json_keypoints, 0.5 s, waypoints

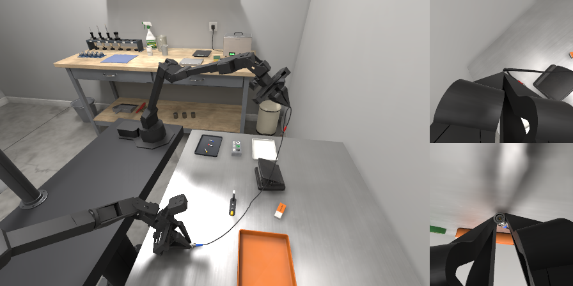R 433 -42 867, 71 -1 -70, -28 92 -29, 13. L 682 376 1141, 72 -8 -69, -58 -60 -55, 0. Camera 576 -293 1478, -18 76 -63, 98 22 -1
{"right": {"points": [346.9, -41.6, 951.1, 437.0, -57.1, 871.8, 428.1, -27.3, 862.4]}, "left": {"points": [595.1, 385.6, 1223.8, 676.0, 370.3, 1135.9, 687.7, 382.3, 1146.8]}}

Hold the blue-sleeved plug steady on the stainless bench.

{"right": {"points": [346.7, -41.7, 951.2, 435.5, -52.6, 870.3, 429.3, -32.0, 863.9]}, "left": {"points": [512.2, 442.0, 1178.6, 589.7, 433.1, 1086.8, 599.4, 448.2, 1095.7]}}
